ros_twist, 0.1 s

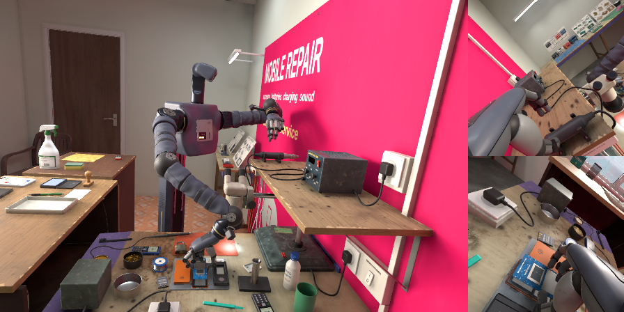R 521 -424 33, 6 -6 -100, -72 -70 0, 26, tips 16 19 107, 17 75 108, 7 45 63, -10 43 56, -22 42 51. L 490 60 469, 23 -25 -94, -63 70 -34, 46, tips 15 -16 124, 24 -77 126, 6 -77 125, -10 -40 66, -21 -39 59. Base. Camera 1062 -1046 630, -56 80 -21, 80 59 9

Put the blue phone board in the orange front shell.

right_twist: {linear: {x: -0.001, y: 0.006, z: -0.006}, angular: {x: 0.00, y: 0.00, z: 0.00}}
right_gripper: {position: 0.011}
right_thumb: {thumb_x: 0.000, thumb_y: 0.000, thumb_z: 0.000}
right_index: {index_x: 0.000, index_y: 0.000, index_z: 0.000}
right_middle: {middle_x: 0.000, middle_y: 0.000, middle_z: 0.000}
right_ring: {ring_x: 0.000, ring_y: 0.000, ring_z: 0.000}
right_little: {little_x: 0.000, little_y: 0.000, little_z: 0.000}
left_twist: {linear: {x: 0.000, y: 0.000, z: 0.000}, angular: {x: 0.00, y: 0.00, z: 0.00}}
left_gripper: {position: 0.046}
left_thumb: {thumb_x: 0.000, thumb_y: 0.000, thumb_z: 0.000}
left_index: {index_x: 0.000, index_y: 0.000, index_z: 0.000}
left_middle: {middle_x: 0.000, middle_y: 0.000, middle_z: 0.000}
left_ring: {ring_x: 0.000, ring_y: 0.000, ring_z: 0.000}
left_little: {little_x: 0.000, little_y: 0.000, little_z: 0.000}
cmd_vel: {linear: {x: 0.000, y: 0.000}, angular: {z: 0.00}}
